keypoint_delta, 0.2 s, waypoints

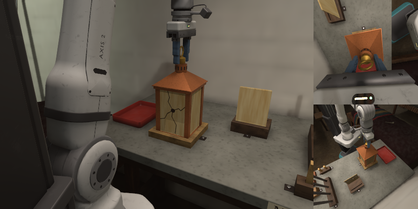R 81 136 777, 0 100 0, -60 0 -80, 48. Camera 1137, 0 36 93, 100 1 0

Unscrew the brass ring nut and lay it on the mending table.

R500500500522500472478500528
